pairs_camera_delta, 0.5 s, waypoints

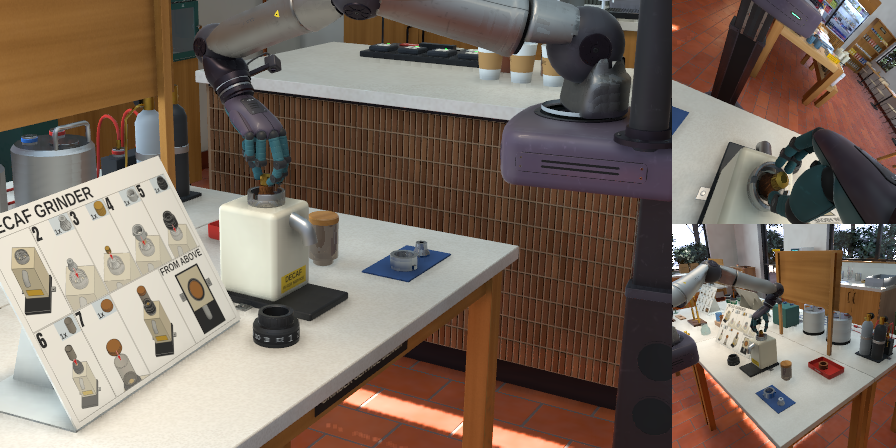R -118 -83 1785, 0 95 32, 66 24 -71, 29, tips 15 25 124, 24 69 126, 6 69 125, -10 40 66, -21 39 60. Base. Camera 675, 1 -95 -30

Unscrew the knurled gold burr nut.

position x=-1 y=+0 z=-1 rotation rx=-0.8 ry=+64.5 rz=+21.5 thumb thumb_x=+0 thumb_y=+0 thumb_z=+0 index index_x=+0 index_y=+0 index_z=-1 middle middle_x=+0 middle_y=+0 middle_z=+0 ring ring_x=+0 ring_y=+0 ring_z=+0 little little_x=+1 little_y=+0 little_z=+0 | base forward=+0 left=+0 turn_left=+0.0
